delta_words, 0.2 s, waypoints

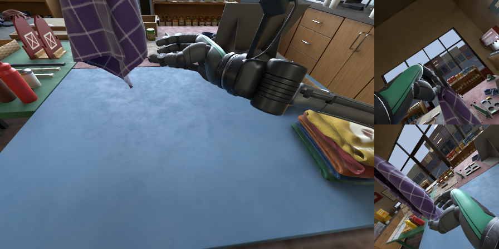R -51 121 323, -99 11 12, 12 -4 99, 43, tips 15 18 124, 21 76 126, 4 76 125, -13 76 122, -28 78 109. L -162 -205 380, 11 58 81, -6 82 -57, 0, tips 16 -45 122, 21 -56 125, 4 -55 124, -12 -52 122, -28 -53 109. Base. Head -6 30. Camera 378, 2 71 70, 100 -3 0

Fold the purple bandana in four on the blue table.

R left 12 up 3 near 8 tipnear 1 cw 1 tipright 1 open 1t500500500i500500500m500500500r500500500l500500500 L right 0 open 1t501490496i499508497m500501499r500500500l500500500
